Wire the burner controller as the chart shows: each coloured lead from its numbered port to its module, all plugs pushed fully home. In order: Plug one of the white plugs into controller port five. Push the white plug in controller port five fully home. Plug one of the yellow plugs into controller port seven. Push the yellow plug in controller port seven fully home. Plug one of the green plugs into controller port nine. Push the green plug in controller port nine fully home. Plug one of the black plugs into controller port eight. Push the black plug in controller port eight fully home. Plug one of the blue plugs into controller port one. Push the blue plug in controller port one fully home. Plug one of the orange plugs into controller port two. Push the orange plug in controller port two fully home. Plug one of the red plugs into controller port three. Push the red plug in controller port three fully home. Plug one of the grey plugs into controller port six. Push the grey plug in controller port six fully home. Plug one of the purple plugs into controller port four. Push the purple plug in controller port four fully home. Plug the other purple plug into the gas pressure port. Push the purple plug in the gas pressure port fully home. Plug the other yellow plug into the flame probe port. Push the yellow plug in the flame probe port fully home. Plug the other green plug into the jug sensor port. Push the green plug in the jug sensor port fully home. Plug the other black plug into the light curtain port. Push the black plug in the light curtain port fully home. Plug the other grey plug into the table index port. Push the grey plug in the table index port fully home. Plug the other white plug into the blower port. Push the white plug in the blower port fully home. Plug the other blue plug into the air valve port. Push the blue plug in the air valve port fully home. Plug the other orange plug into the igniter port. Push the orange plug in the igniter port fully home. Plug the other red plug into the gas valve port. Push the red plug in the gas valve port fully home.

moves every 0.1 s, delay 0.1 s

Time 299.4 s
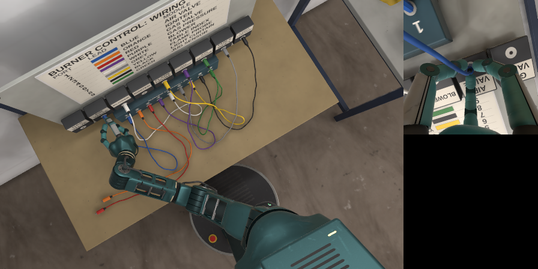C583 R416778295442534574434427483015t500485651i511506651m483510652e500755230

Rt500497501i505503501m500500501
R501499499t500497501i505503501
R506491494499500501500
R513483486498500502500
R526481478494500504500t500499500
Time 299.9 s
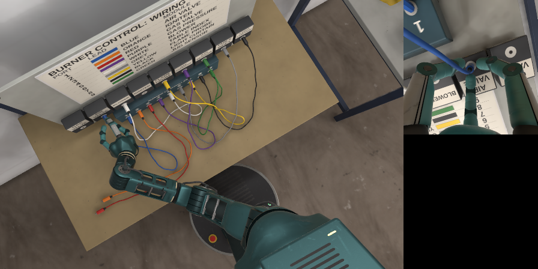C583 R417777294442534574434426483023t500480652i517510652m482510652e501755229

R540486472490500506500
R551489467486499509500
R555491462484497510500
R552491457482494511500
R544492454482492510500
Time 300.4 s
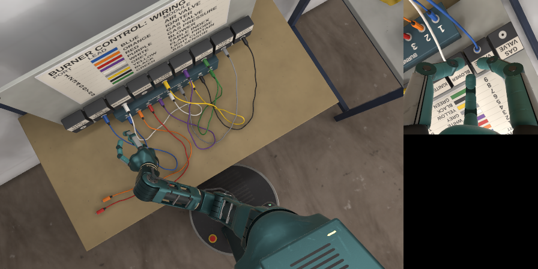C583 R437770279437541566444417497024t500480652i518510652m482510653e520762224

R526498456482490509500
R505506460481488507500
R479517466480487506500
R460526470479487504500
R448529471477488501500
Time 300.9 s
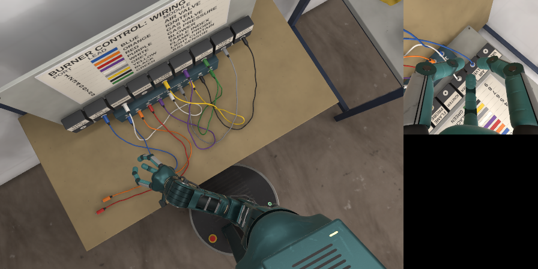C583 R446771256421548538455413517024t500480652i518510652m482510653e536764219

R445528469475489497500
R451524466473488493500
R461523464472488490500
R476529471471490490500
R487538481470494491500
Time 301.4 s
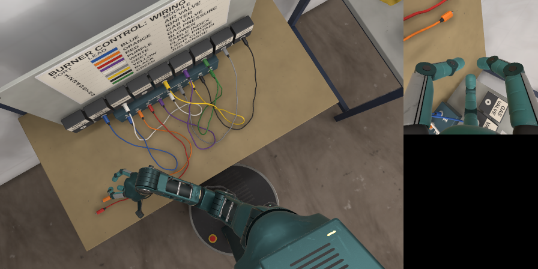C583 R422785238421562497443429542024t500480652i518510652m482510653e516761227

R495543492473498493500
R498543498479501495500
R500535500486501496500
R501525500492501497500
R500512500
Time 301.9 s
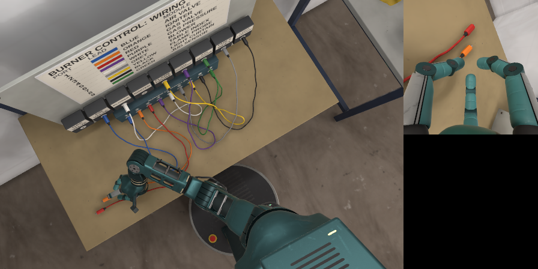C583 R419805232429563468434459563024t500480652i518510652m482510653e507757233

hold
hold
hold
R490503495i499500500m501499499
R479507490t500506498i492495497m509495496
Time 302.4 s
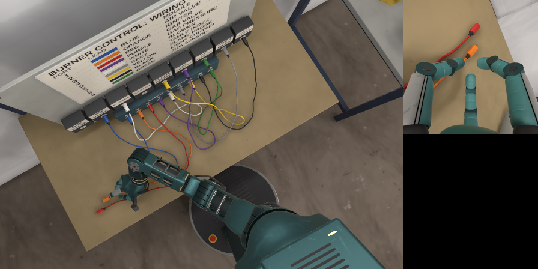C583 R419808232430563467434461565024t500480652i518510652m482510652e506757234

R473512488t500501500i499499500m502499500
R475515488500501500500t500505498i494496497m506497497
R483517492t500512495i485491492m514492492
R492515496t500501500i499499500m501500500
R498510499t500504499i495497498m505497498
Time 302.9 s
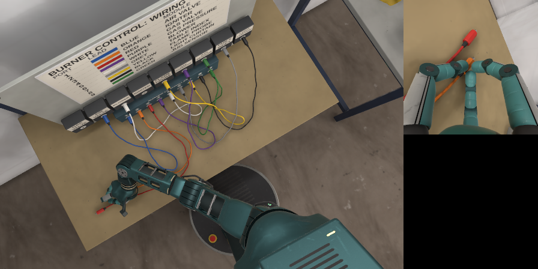C583 R407815227429563467435461565003t500487649i506504647m492504647e496751235

Rt500494503i509505505m490506506
R501507499500500498500t500493504m489506507
Rt500492504m487507507
Rt500494503
hold
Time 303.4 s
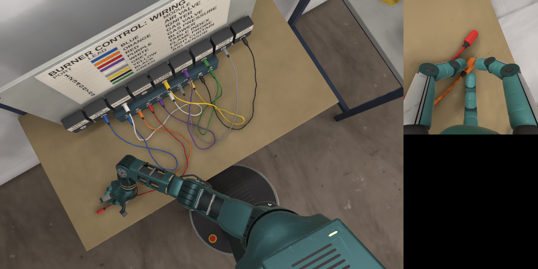C583 R407816227429563467435461565017t500483652i515508652m485509653e494750235

R501504500t500494502
Rt500499501i498499500m499500501
Rt500502500i497498499m503498499
Rt500506498i492495496m509495496
Rt500510495i487493493m514492492
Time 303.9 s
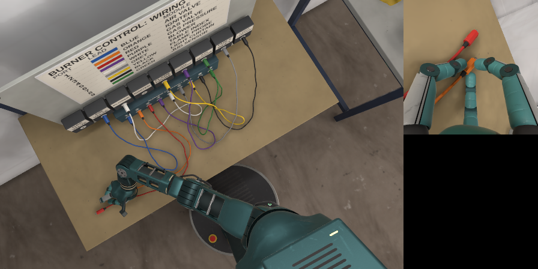C583 R407816227429563467435461565015t500485652i513507652m486508653e494750235

Rt500509495m514492492
Rt500509496i493496496
Rm513493493
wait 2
R501494501
R500483502500502499500
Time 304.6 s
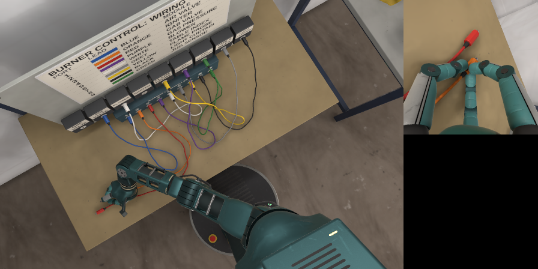C583 R407816227429563467435461565006t500486651i505503648m487508652e494750235

R500467505501505497500t500508497i499499500m510494495
R504457507502508496500t500506497i502501501m508495496
R511450510503512495500t500507497i501500501m509494496
R519448514504516495500t500509496i499499499m511493494
R529451520504519496500t500510495i496498497m513492493
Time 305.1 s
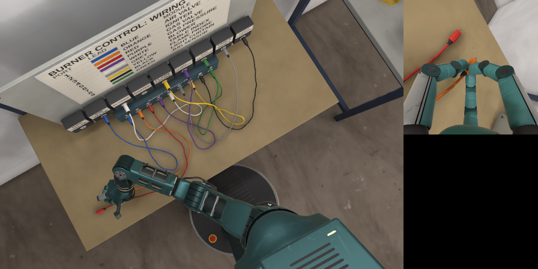C583 R409800230430568477440463571007t500486652i505503648m487508652e500754233

R537457525504521499500m512492493
R543467532503521502500i497498498m512492493
R545476537502521504500m512492493
R545483542500522505500m512492493
R544487544500523506500i498499499m512491493
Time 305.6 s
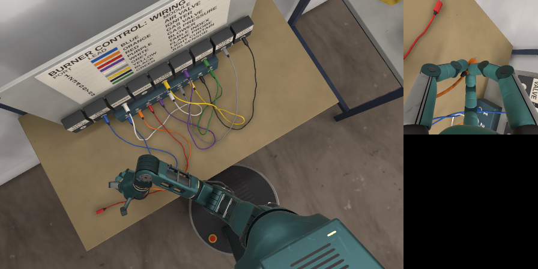C583 R427780245428569506468459585006t500486652i504502647m487508652e517761229

R543490545500524504500m512491493
R540490544500525503500m512491493
R531488541500527501500m512491493
R521486539500528500500m512491492
R511488545500527501500m512491492
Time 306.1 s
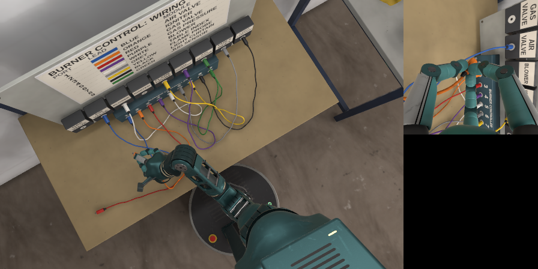C583 R448773268432564536509458591006t500486652i504502647m487508652e530763225

R506493555500526502500t500508496i500500501m510492494
R506499561499523502500t500506497i502501502m507493496
R508503562499520502500t500507497i501500501m509492495
R509505557500517502500t500509496i499499499m510491494
R508507550500514501500t500510495i496497497m511490493
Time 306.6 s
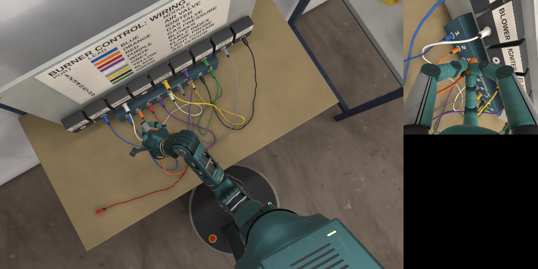C583 R452771296452564560547461579007t500486652i505503648m487508652e525762233

R503509538500509501500i497498497m511490493
R499510526i497498498m511490493
R498507513501501500500i498498499m511490493
Rt500508496i500500501m509491494
R499500500t500506497i503501502m507492496
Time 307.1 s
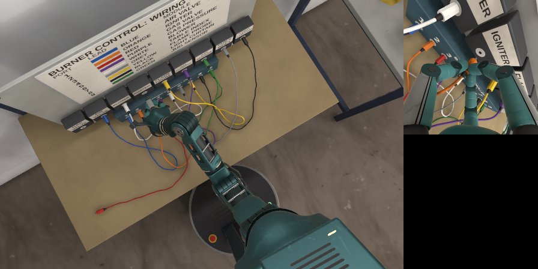C583 R454775314460563566558462572006t500486652i504502647m487508652e522760240

Rm507492495
Ri502501501m507492496
Rt500505498i503501501m505495497
Rm505495497
Rm505495497
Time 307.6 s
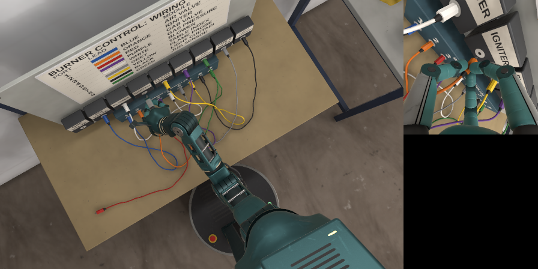C583 R454775314460563567558461572009t500485652i507504649m487508652e522760240

Rm505495497
Rm505495497
R500500501i499499499m506494496
R498500503499500499500m506494496
R497500504t500506497m506494496
R496500505m506494497
R497500505m506494497
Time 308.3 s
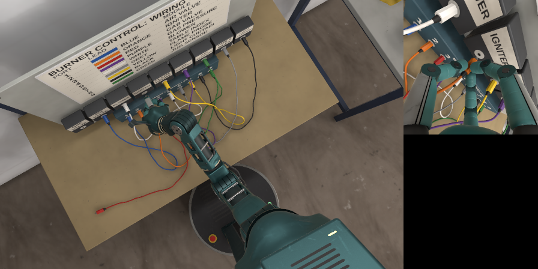C583 R453775315461564566558461572009t500485652i507504649m487508652e521759241

R498499505m506494496
R498500503502499502500m506494496
R499501502505500504500m506494496
R500502501508500504500m506494496
R500500501509500505500m506494497
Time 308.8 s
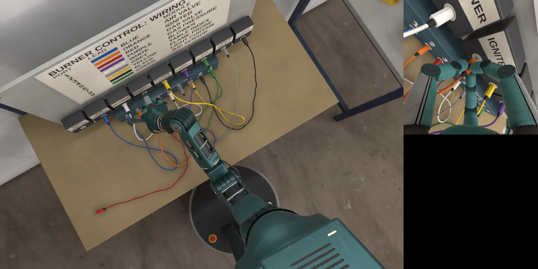C583 R452775317459561568558461571009t500486652i507504649m486508652e522759241

R499500501508500504500i499499500m507493496
R499501502m506494497
R498501504t500506497i498499499m508493495
R498500504t500507497i497498499m509492495
R497499505t500508496i496498498m511491494
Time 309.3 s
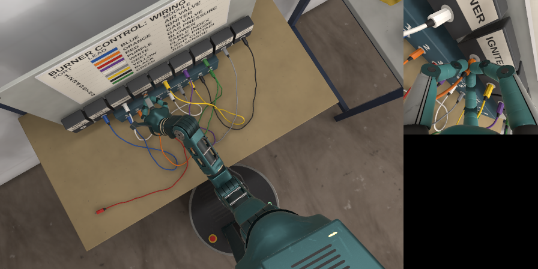C583 R452775317456552573561457567008t500486651i506503648m486508652e524761237

R497500506t499510495i495497497m512490493
R497500506t499511495i495497497m513489493
R497500506i495497497m513488492
Rm513488492
Rm513488492
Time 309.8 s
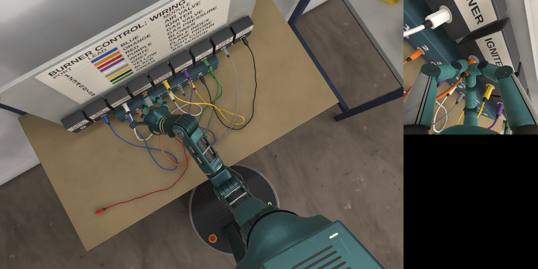C583 R451775318456552573560457567005t500486651i503502647m487508652e524761238

Rm513488492
R498501503t500506497i497499498m508493496
R500501501t500501500i499500500m501499500
R501501499501500501500t500499500i501501500m499500500
R501501499504500503500t500499500m499501500
R501501498507500504500t500498499i503502500m499501499
R501501498508501505500t500498499i503502500m498501499
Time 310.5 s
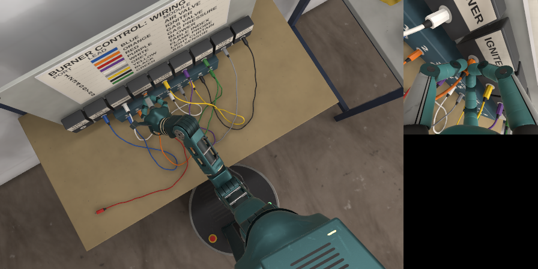C583 R452775318455549575561456566008t500484652i504502647m485509652e525761236

R501502498507501504500t500495500i509505503m496502500
R501505498506500504500i511506504
R501506499505500503500t500497501i510506504
R501507500505500503500i507504503
R500505500504500502500t500499501
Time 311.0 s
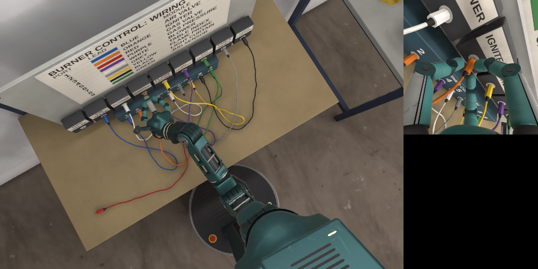C583 R452776317453537580565453560023t500479652i514508651m481511652e529763230

hold
R500500499501500501500
Ri501501500
hold
R500501500t500505500i496498500m504498500
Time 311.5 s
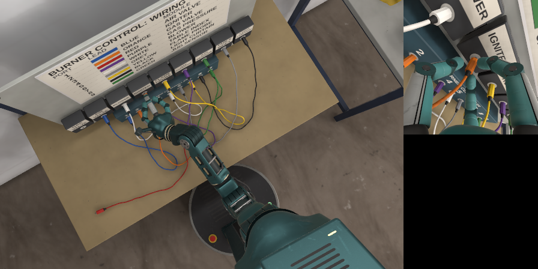C583 R452777317452532581566453558026t500478653i518510652m481511652e531763228

R500502500i496498500
R500503500t500506500i496498500m504498500
Rt500505500i496498500m504498500
R500501500t500505500i496498500m504498500
Rt500506500i498499500m504498500
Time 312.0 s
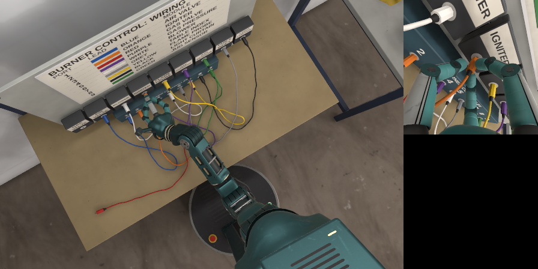C583 R452778317452532581566453558016t500485653i514508652m485508652e531763228

Rt500500499i501500500m502499500
Rt500509495i489493494m510494494
Rt500517490i478487486m520488486
Rt500518490i477487485m521488486
Rm519489487
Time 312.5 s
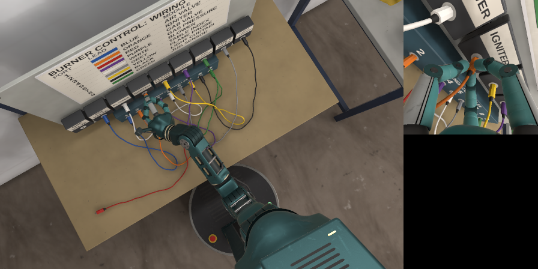C583 R452778317452532581566453558010t500488652i513507652m489507651e531763228

Rt500518490i476486483m522488485
Rt500520488i473484480m524486482
R500501501t500522486i471483478m527485480
R499500502499499499500
R498500504498498499500m526485480
R497501506
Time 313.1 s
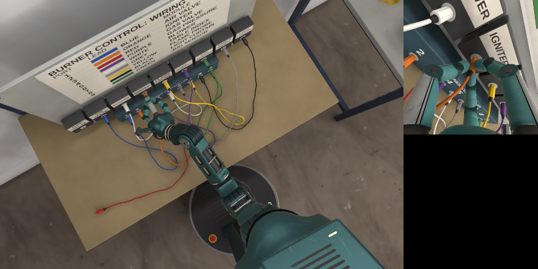C583 R452778317451533581566453559008t500489651i513507652m489506651e530763229

R496501508
R495502510
R494502511
R493502512
R493502512
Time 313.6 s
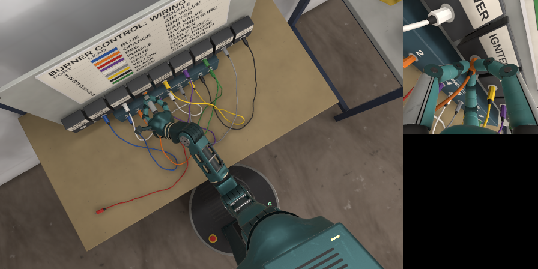C583 R451778318450533580565453560008t500489651i513507651m490506651e529763230

hold
R496502507
R500502501
R501502498
R501502498
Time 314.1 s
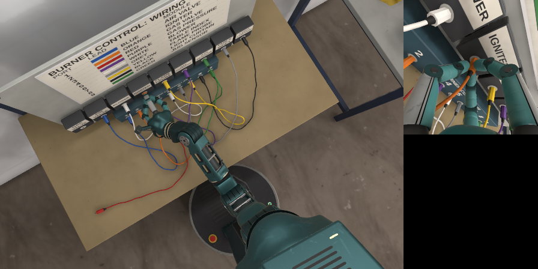C583 R451778318450533580565453560008t500489651i513507652m490506651e529763230

hold
hold
Rt500513493i483490490m515491490
R502502498t500501499i498499499m502499499
R502501497t500499500i501500500m499500500
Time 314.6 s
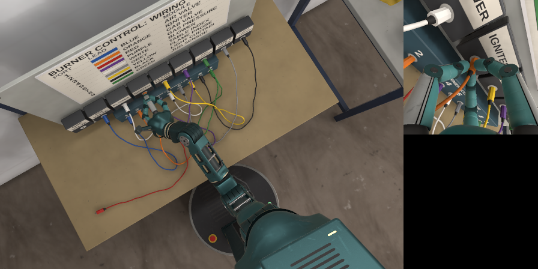C583 R451778318450533580565453560009t500489651i513508652m489506651e530763230

R502501496t500499500i501500500m499501500
R503501496t500498499i500500499m499501499
R503500496t500498500i500500499m498501500
Rt500494500i502501499m496502500
Rt500494501i503502499m496503501
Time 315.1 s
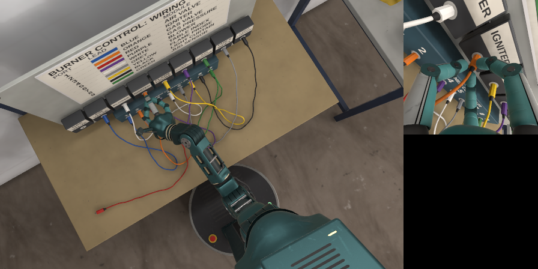C583 R453778316451534580565453560016t500485651i516510652m487508651e531763229

R499500500i503502500m496502501
Ri501500500
R501498498i499500501
R505490491
R510482482500498499500t500499500
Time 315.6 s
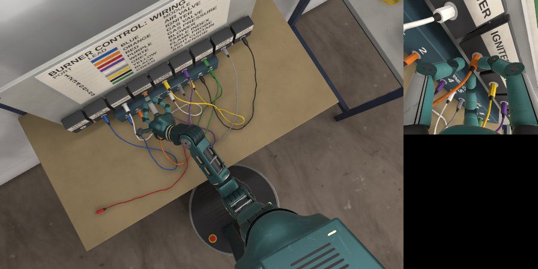C583 R453778316451534580565453560024t500480652i519511652m483510652e531763228

R516480467499495498500
R522483454499491497500
R524487442499487496500
R522490435498483495500
R514493432497479494500
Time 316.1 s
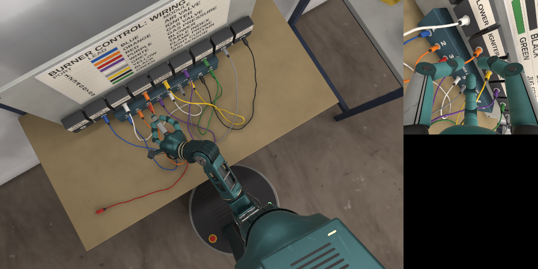C583 R462769294441538571553451570024t500479652i518510653m483510652e539764217

R502498433497476493500
R483506440496472491500
R466514449495470489500
R452519458495470488500
R444521461495471488500
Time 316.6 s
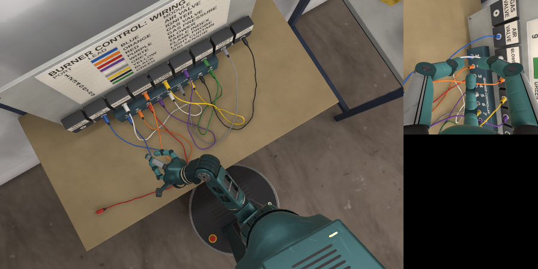C583 R456772262423552537509452587024t500479652i518510653m483510652e543764212

R442519458497473489500
R446518453498474491500
R451521448499475493500
R455526448499476495500
R457533452499477498500
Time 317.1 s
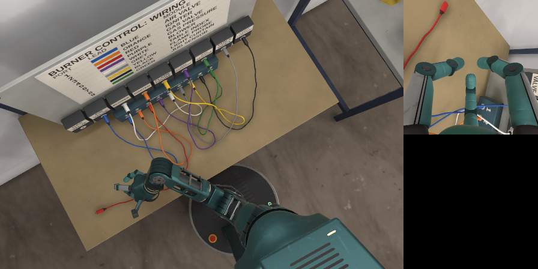C583 R429783238424566500462456582024t500479652i518510653m483510652e524763226

R459540460497479499500
R468543470496482501500
R478542480495485502500
R490535489496489502500
R497525496497493502500
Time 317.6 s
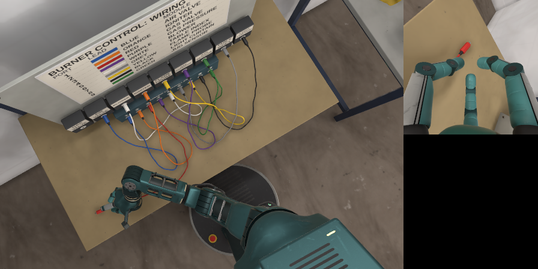C583 R413803220429565473438460568024t500479652i518510653m483510652e508758228

R500514499498497501500
hold
hold
hold
R490503495
R479507491500501500500
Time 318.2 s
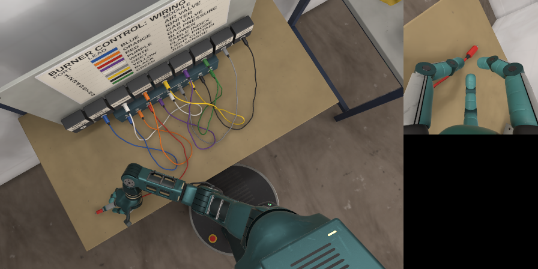C583 R413808220429563468436461566024t500479652i518510653m483510652e505757229

R473512488
R475516489500502500500
R483517493
R491515496
R497509499
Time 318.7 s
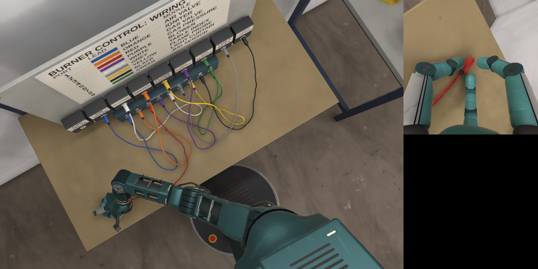C583 R402815215428563470437461568024t500479652i518510653m483510652e494751229

hold
Rt500497502m499501501
Rm498501501
Rt500499502i497498500m501500501
Rt500503501i495497500m503498501
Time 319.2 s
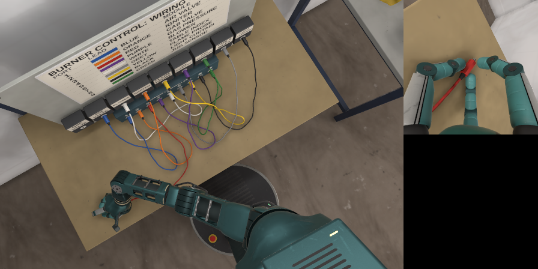C583 R401816214428562470438461568022t500482651i518510653m483510652e492750230

Rt500503501
Ri498499499
Rt500502498i495497497m504498497
Rt500506496i491495494m509495494
Rt500509495i488493493m513493492
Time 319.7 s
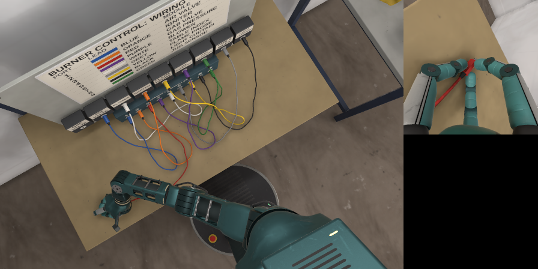C583 R401816214428562470438461568014t500485652i513507652m486508652e492750230

Rm511493494
Ri496498498
hold
hold
R500493502500501499500
R499484506500504499500
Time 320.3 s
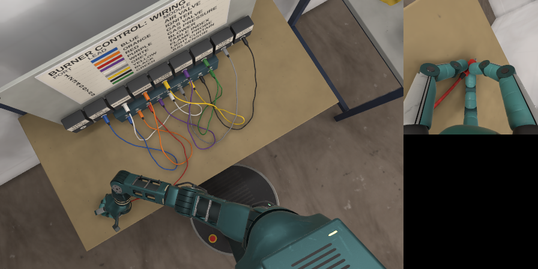C583 R401816214428562470438461568007t500486651i505503647m487508651e492750230

R496475517500512499500t500506497i499500500m509494495
R496472527499519499500t500504498i502501501m507495496
R497471534499525500500m507495497
R498472538499528500500t500506498i500500501m508495496
R500473542500529500500t500505498i499500500m507495496
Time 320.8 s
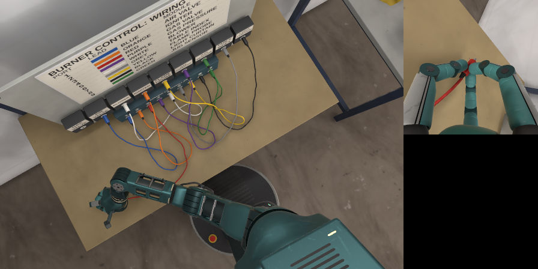C583 R399805225424564488455462581007t500485651i505503647m487508651e499754229

R500473545502529500500i500500501m506496497
R501474545502528500500i499500499m507495496
R501473544500529500500t500507497i498499499m508494496
R502472544499529501500t500506497i499500499m507495496
R502472544500529502500t500504498i501501501m505496497
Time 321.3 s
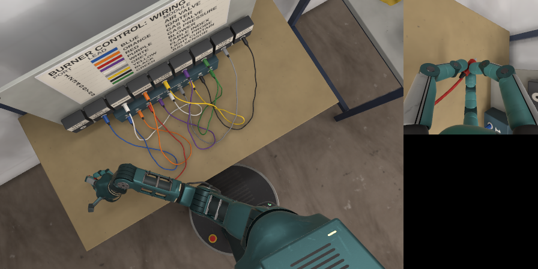C583 R400791248428564527500462592007t500485651i505503648m487508651e504756229

R501473544501529501500t500505498m506495497
R501473542501528500500t500503499i503501502m504496498
R501474540501527499500t500504498i501500500m506495497
R501478537501525499500i501501500m504496497
R498489530501518500500t500503499m504497498
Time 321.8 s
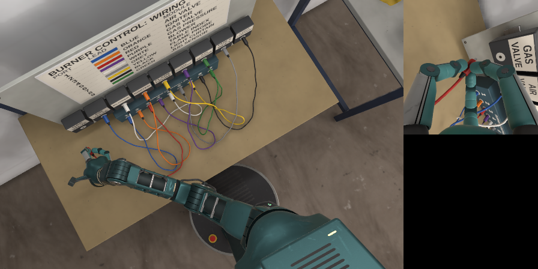C583 R401777272449563558545462581009t500485651i507504649m487508652e498753232

R495500522500510500500i502501501m503497498
R496504513500504500500m503497498
Rm503497499
Rm504496498
Rm504496498
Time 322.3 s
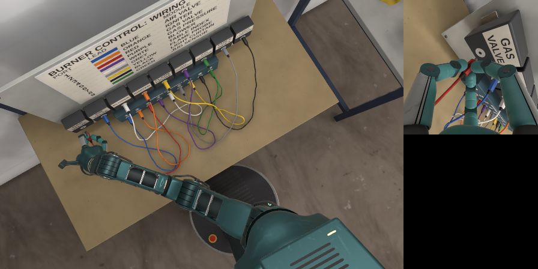C583 R400775282461563567559461571010t500485652i508505649m486508652e493749235

Ri499500500m504496498
Rt500504499m504496498
Rm504496498
Rm504496498
Rm504496498
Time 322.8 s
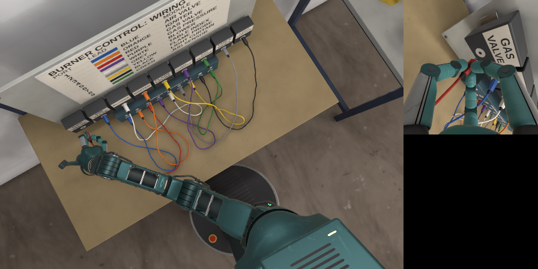C583 R400775282461563567558461571010t500485652i508504649m486508652e493749234

R500500501t500504498i499499500m505495498
R498500503m506495497
R496499506499499500500t500505498i498499500m507495497
R495499508498499499500m506495497
R496500508i499499499m506495497
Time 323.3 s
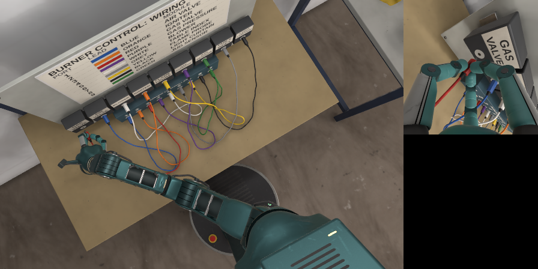C583 R399775283460563566558461572009t500485652i507504649m486508652e492749235

R497500506500500500500m506495497
R498501504502500502500m506495497
R499501502505500503500m506495497
R499501501508500504500t500506497m507495496
R499500501509500505500i499500500m507494496
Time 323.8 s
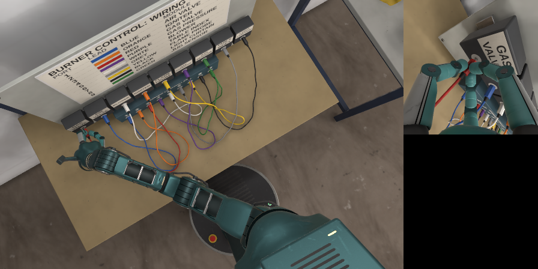C583 R398775285459562567558461571008t500485652i505503648m486508652e491748236

R499501501508500505500m507495496
R499501502505500503500t500507497i498499499m508494496
R498500504t500508496i497498498m510493494
Rt500509495i496498497m512492493
R497499505t500510495i495497497m513491493
